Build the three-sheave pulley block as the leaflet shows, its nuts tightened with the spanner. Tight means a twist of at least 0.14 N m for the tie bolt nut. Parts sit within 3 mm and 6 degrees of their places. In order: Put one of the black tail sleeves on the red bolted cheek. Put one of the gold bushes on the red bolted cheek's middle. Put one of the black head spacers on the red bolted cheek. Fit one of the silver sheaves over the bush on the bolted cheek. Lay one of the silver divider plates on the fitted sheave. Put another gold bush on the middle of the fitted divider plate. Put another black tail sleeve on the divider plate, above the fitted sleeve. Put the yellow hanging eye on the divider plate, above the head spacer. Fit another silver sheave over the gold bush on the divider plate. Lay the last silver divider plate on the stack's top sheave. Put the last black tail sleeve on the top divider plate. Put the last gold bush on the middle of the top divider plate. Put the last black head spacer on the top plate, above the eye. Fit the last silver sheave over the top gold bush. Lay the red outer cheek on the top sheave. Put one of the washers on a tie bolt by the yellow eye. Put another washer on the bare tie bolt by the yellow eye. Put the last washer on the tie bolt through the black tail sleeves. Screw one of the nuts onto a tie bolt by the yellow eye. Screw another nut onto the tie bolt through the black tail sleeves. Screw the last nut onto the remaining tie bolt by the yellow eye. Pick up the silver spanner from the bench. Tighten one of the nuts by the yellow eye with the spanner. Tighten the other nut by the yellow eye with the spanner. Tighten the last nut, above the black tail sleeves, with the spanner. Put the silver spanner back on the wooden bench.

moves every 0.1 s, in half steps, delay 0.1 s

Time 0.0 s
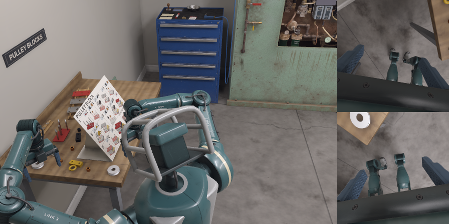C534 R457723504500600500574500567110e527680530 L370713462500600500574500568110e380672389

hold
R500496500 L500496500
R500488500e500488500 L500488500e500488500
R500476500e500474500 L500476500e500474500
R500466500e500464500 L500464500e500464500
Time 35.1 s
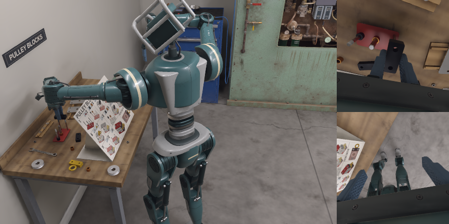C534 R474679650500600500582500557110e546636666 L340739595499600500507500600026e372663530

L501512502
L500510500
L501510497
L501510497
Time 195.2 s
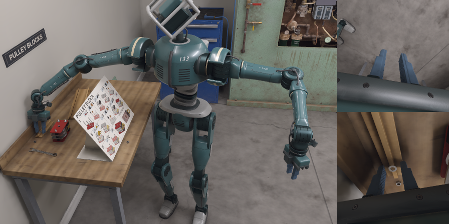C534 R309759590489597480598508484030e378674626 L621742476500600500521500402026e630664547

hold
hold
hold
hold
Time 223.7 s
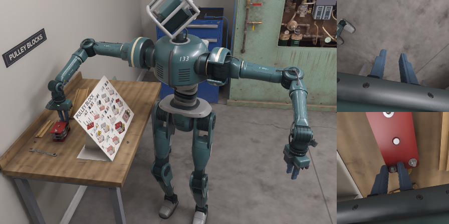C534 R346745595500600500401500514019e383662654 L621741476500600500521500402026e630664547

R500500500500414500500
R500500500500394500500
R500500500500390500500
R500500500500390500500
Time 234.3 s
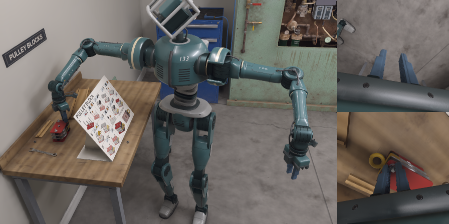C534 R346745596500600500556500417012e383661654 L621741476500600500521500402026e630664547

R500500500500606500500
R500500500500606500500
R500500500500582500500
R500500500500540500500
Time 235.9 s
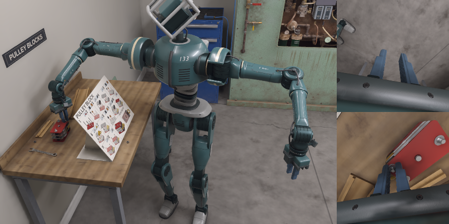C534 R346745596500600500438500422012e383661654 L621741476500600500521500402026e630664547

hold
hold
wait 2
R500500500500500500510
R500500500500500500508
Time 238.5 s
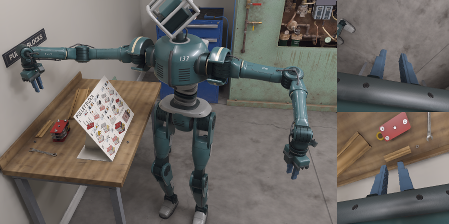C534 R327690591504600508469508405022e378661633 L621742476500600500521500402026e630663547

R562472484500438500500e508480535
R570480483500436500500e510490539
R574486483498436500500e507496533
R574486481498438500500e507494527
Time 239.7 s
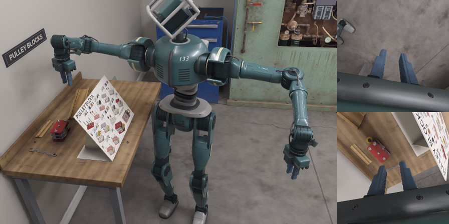C534 R369679580495600503585506447027e381655646 L621742476500600500521500402026e631664547

R576488482500438498500
R578488482498436498500
R576488482498436496500
R576486482500438496500e498474480
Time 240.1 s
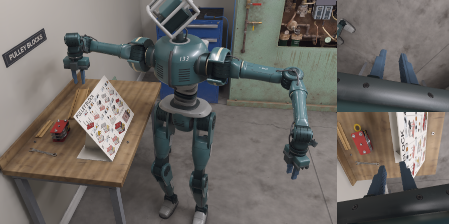C534 R387676576495600499600505497027e380653643 L621742476500600500521500402026e631664547

R576486482500438498500e499472474
R578486484500438498500
R578488484500438496500
R576488484500436496500
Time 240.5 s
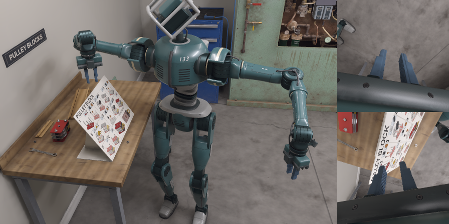C534 R404673572497600497590504543027e380647637 L621742476500600500521500402026e631664547

R576490484500436498500
R578494484500438498500
R578506484502438498500e505472448
R574522483502440498500e505478450
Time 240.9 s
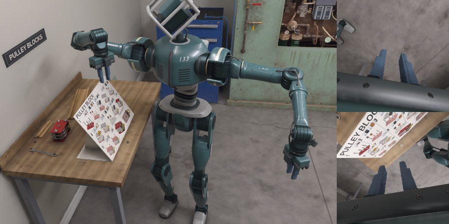C534 R420671569500600497561503579027e380642627 L621742476500600500521500402026e631664547

R564550486500446498500e502496456
R549578491500458498500e500514464
R529596495502476498500e494526477
R510606497500490500500
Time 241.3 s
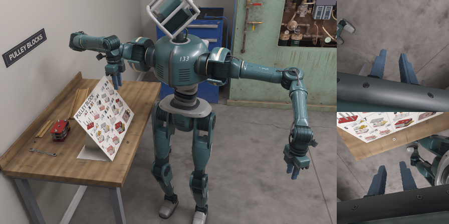C534 R434681566501600499525501597027e381640617 L621742476500600500521500402026e631664547

R502608500
R500608502500500500500
R498606502
R498606500e497540492
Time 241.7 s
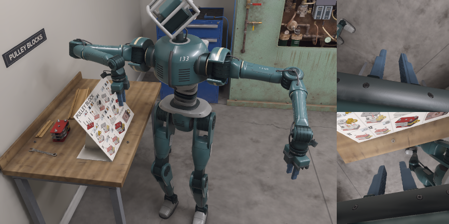C534 R436701565501600499521501598027e379649615 L621742476500600500521500402026e631664547

R498606500e499536488
R498606502500500502500
R498606502
R500606500
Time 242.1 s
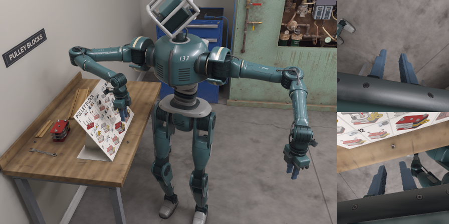C534 R435727565500600500521500598027e378658612 L621741476500600500521500402026e630663547

R498604500
R498598500500498502500
R500578502e506530479
R500554500
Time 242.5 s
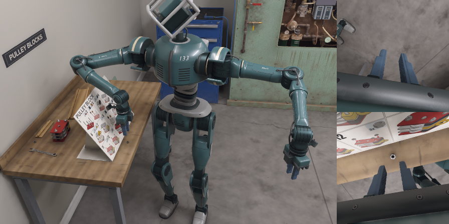C534 R435747566500600500521500598027e379669608 L621742476500600500521500402026e630663547

R498528500
hold
R500500500
hold
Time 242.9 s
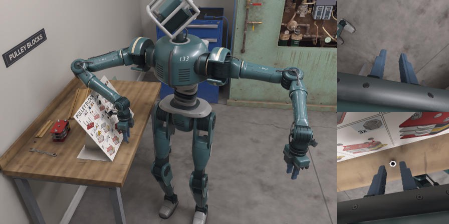C534 R435757566499600500520500598027e380671606 L621741476500600500521500402026e631664547

hold
Re499484492
Re502466476
Re505456468
Re507454467
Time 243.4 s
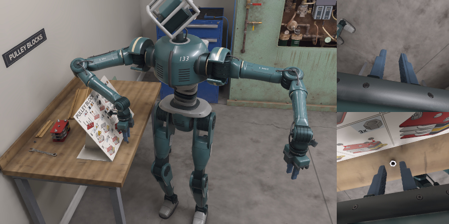C534 R435757566499600500520500598027e380668604 L621742476500600500521500402026e631664547

Re511454467 Le500498498
Re511460469
hold
hold
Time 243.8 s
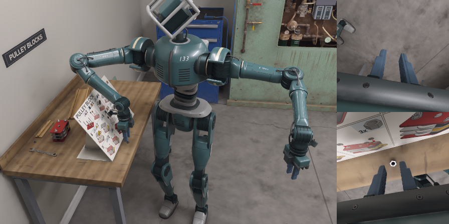C534 R435757565499600500520501598027e382659597 L621742476500600500521500402026e630664547

hold
R500506500500490500500
R500514500500482500500e498518504
R500522500500480500500e495528506
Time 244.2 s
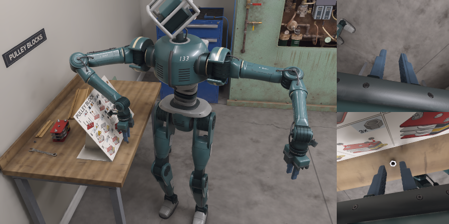C534 R435757566499600500517500598027e383658596 L621742476500600500521500402026e630664547

R500524500500482500500e497528506
R502522500500488500500e498524504
R500518498e500520502
Re500512502
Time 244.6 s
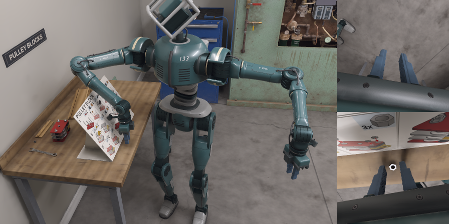C534 R435762566499600500505500600027e382664597 L621741476500600500521500402026e630664547

R500502500
hold
R500500500500500500482
hold
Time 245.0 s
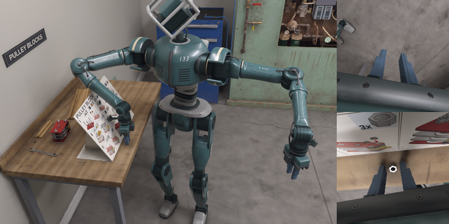C534 R435763565499600500505500600027e382666597 L621742476500600500521500402026e630664547

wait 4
R500500500500500500497
R500500500500500500497
R500500502500500500505
hold
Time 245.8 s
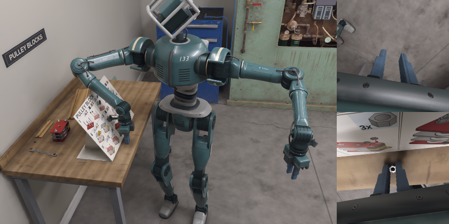C534 R435763565499600500505500600012e382666597 L621742476500600500521500402026e630664547

hold
hold
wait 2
R500476500e494496516
R500448500e489492533
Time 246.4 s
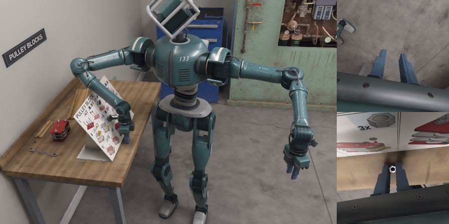C534 R435763566499600500505500600012e382666597 L621742476500600500521500402026e630664547

R500420500e485490547
R500402500
R500392500
R500388500
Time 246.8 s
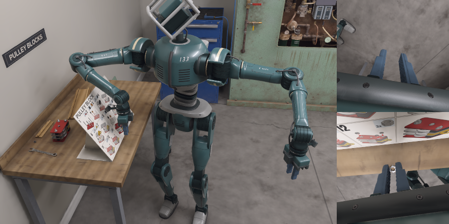C534 R435745566499600499505501600012e379663606 L621742476500600500521500402026e631664547

R500388500
R500388500
R500388500e502450524
R498390500e504450522
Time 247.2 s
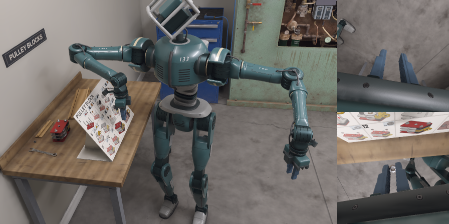C534 R435721566499600499505501600012e379652613 L621742476500600500521500402026e631664547

R492390499e503456526
R482392500500498498500e505468533
R462398502500494498500e503476545
R441410504500490500500e503484553
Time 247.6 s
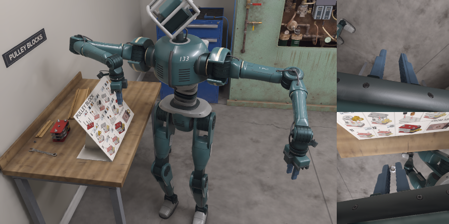C534 R432697566500600499503501600012e379644619 L621742476500600500521500402026e630664547

R419432504502486500500e498504556
R403454504502482500500e498518554
R393474507500480500500
R389488507500480502500
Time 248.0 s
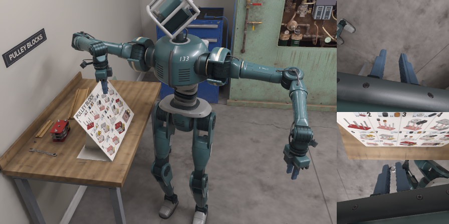C534 R417685567501600500494500600012e379644631 L621742476500600500521500402026e630664547

R387498507500482502500
R387502507502480502500
R387502507500480502500
R387502507500480502500
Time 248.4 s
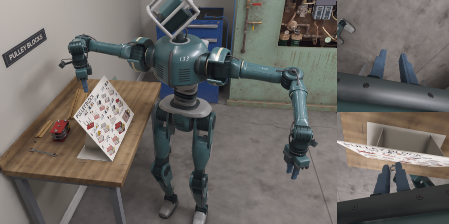C534 R393683569501600500479500598012e379650639 L621742476500600500521500402026e631664547

R387502507500480502500
R387502505500480502500
R385504504500480502500e499492490
R387508505502480504500
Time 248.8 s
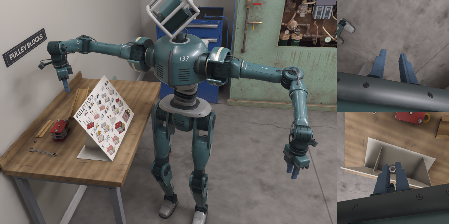C534 R367683571502600500463501593012e379653641 L621742476500600500521500402026e631664547

R391522505500482504500
R399542504500484502500
R413568503500486502500
R434588501500488504500
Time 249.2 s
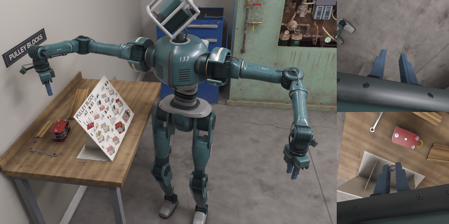C534 R345689572502600500451501587012e379651637 L621742476500600500521500402026e631664547

R458602502500492504500
R478610500
R492612499
R498614500
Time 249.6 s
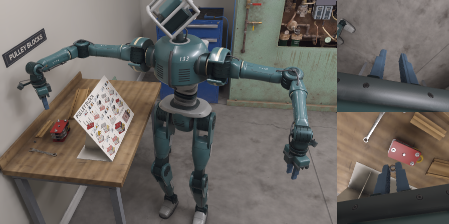C534 R337711573500600500447500585012e378656635 L621741476500600500521500402026e631664547

R500612500500500500500
R500604498
R500584498
R500558500
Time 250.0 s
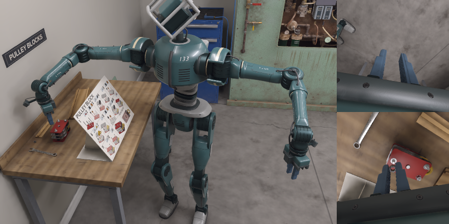C534 R337732572501600500447500585012e378661633 L621741476500600500521500402026e631664547

R502528500
R500508500
hold
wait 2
R504500500
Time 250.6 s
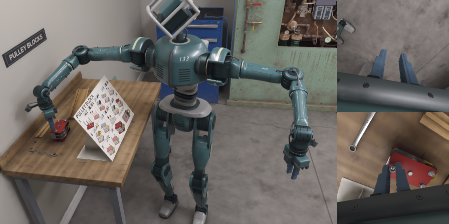C534 R337740572500600500447500585012e377663632 L621742476500600500521500402026e631664547

R506502503
R506504505
R508504505
R508504505
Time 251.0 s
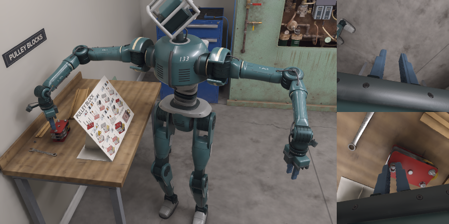C534 R338740573500600500447500585012e378663632 L621742476500600500521500402026e631664547

R506502505
R504506502
R502508502
R500510500
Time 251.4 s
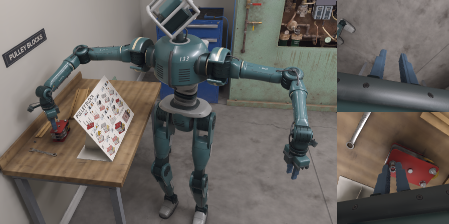C534 R339741574500600500447500585012e378663634 L621742476500600500521500402026e631664547

R500508500e496494496
R500508500
R500508500
R500510500
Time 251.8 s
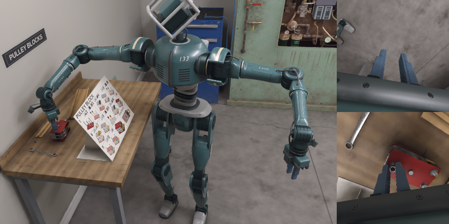C534 R339743574500600500447500585012e378662633 L621742476500600500521500402026e631664547

R500508500
R500506500
hold
hold
R500504500500546500500
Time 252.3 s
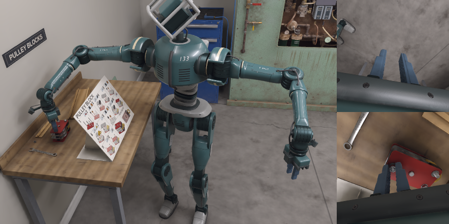C534 R339744574500600500447500585012e378663632 L621742476500600500521500402026e630664547

R500504500500592500500
R500504500500610500500
R500504500500614500500
R500504500500614500500
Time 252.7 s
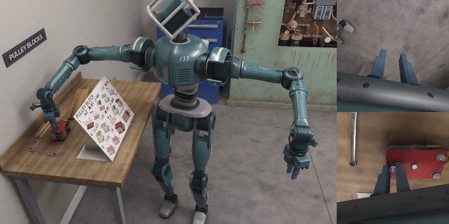C534 R339744574500600500497500600012e378663632 L621742476500600500521500402026e630664547

R500504500500616500500e498494500
R500504500500616500500
R500504500500614500500
R500504500500614500500
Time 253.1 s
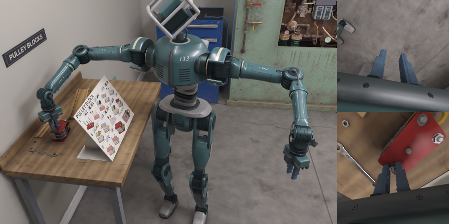C534 R339744574500600500572500569012e378662632 L621742476500600500521500402026e630664547

R500504500500614500500
R498504500500614500500
R498504500500616500500e498496498
R498504500500616500500
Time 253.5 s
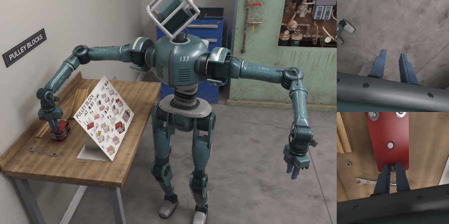C534 R339744574500600500600500494012e378663632 L621742476500600500521500402026e630664547

R498504500500614500500
R498504500500614502500
R498504500500614502500
R498504500500614500500e498496498
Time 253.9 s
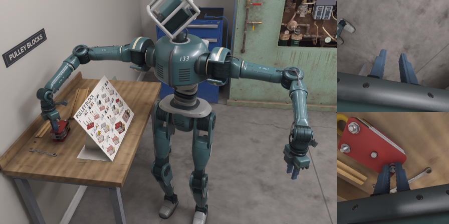C534 R339744574500600500570500429012e378662632 L621742476500600500521500402026e630664547

R498504500500614500500
R498504500500614500500
R498504500500614500500
R498504500500616500500e500494496 Le502500500
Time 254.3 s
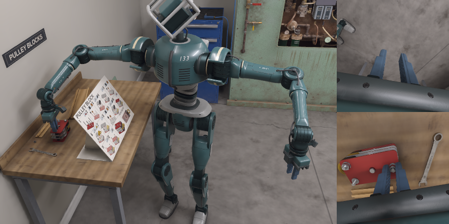C534 R339744574500600500495500400012e377662632 L621742476500600500521500402026e630664547

R498504500500616500500
R498504500500614500500
R498504500500614500500
R498504502500614500500
